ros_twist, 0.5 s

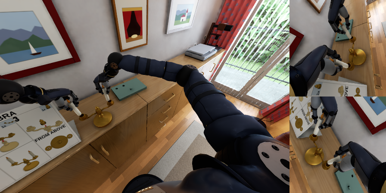R 601 19 215, 2 2 -100, 61 79 3, 12, tips 15 32 124, 24 59 125, 6 59 125, -10 43 56, -22 42 51. L 553 182 216, 3 -1 -100, -77 63 -3, 12, tips 15 -31 124, 24 -59 125, 6 -58 125, -10 -43 56, -22 -42 51. Base. Camera 125 -32 596, 65 -28 -71, -39 -92 0

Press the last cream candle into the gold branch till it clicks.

right_twist: {linear: {x: -0.001, y: -0.014, z: -0.023}, angular: {x: -0.02, y: 0.01, z: 0.00}}
right_gripper: {position: 0.000}
right_thumb: {thumb_x: 0.000, thumb_y: 0.005, thumb_z: 0.000}
right_index: {index_x: -0.001, index_y: -0.003, index_z: -0.001}
right_middle: {middle_x: 0.000, middle_y: -0.002, middle_z: 0.000}
right_ring: {ring_x: 0.000, ring_y: 0.000, ring_z: 0.000}
right_little: {little_x: 0.000, little_y: 0.000, little_z: 0.000}
left_twist: {linear: {x: -0.003, y: -0.015, z: -0.020}, angular: {x: 0.03, y: -0.01, z: 0.00}}
left_gripper: {position: 0.000}
left_thumb: {thumb_x: 0.000, thumb_y: 0.000, thumb_z: 0.000}
left_index: {index_x: 0.000, index_y: 0.000, index_z: 0.000}
left_middle: {middle_x: 0.000, middle_y: 0.000, middle_z: 0.000}
left_ring: {ring_x: 0.000, ring_y: 0.000, ring_z: 0.000}
left_little: {little_x: 0.000, little_y: 0.000, little_z: 0.000}
cmd_vel: {linear: {x: 0.000, y: 0.000}, angular: {z: 0.000}}
